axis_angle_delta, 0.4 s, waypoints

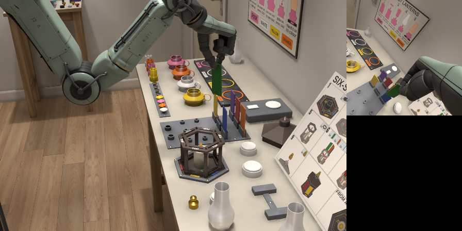R 613 -118 1112, 9 1 -100, 99 9 9, 0, tips 20 46 148, 22 64 149, 8 54 76, -14 52 67. Base. Camera 20 -1108 1556, 36 80 -47, 90 -43 -3

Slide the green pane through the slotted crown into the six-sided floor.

position: -6.0 -6.1 -0.5; rotation: 0.01 0.00 1.00 16.3; thumb: 0.1 0.5 -0.2; index: 0.0 -0.5 -0.2; middle: 0.0 0.0 0.0; ring: 0.0 -0.1 0.0
